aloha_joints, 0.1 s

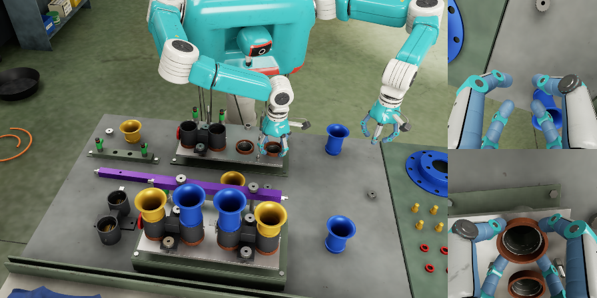R joints 93 20 -91 86 -87 72 -28, 419 15 68, 0 1 -100, 38 -93 -1, 53, tips 0 -33 122, 33 0 122, 0 33 123, -33 0 123. L joints 85 64 -82 93 -82 81 6, 502 299 147, -1 0 -100, 78 -63 -1, 34, tips 0 24 123, 25 0 123, 0 -24 123, -24 0 123. Torso joints 429. Base. Camera 1277 -297 916, -71 13 -69, 17 99 0
[1.481, 1.119, -1.430, 1.618, -1.432, 1.420, 0.107, 0.27, 0.000, 0.024, 0.123, 0.025, 0.000, 0.123, 0.000, -0.024, 0.123, -0.024, 0.000, 0.123, 1.628, 0.344, -1.591, 1.506, -1.511, 1.250, -0.491, 0.42, 0.000, -0.033, 0.122, 0.033, 0.000, 0.122, 0.000, 0.033, 0.123, -0.033, 0.000, 0.123, 0.429, 0.000, 0.000, 0.000]

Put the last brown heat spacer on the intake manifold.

[1.481, 1.118, -1.430, 1.618, -1.432, 1.420, 0.107, 0.27, 0.000, 0.024, 0.123, 0.025, 0.000, 0.123, 0.000, -0.023, 0.122, -0.024, 0.000, 0.123, 1.622, 0.340, -1.596, 1.505, -1.518, 1.244, -0.489, 0.30, 0.000, -0.018, 0.118, 0.011, -0.001, 0.114, 0.000, 0.010, 0.115, -0.010, -0.001, 0.115, 0.429, 0.000, 0.000, -0.001]
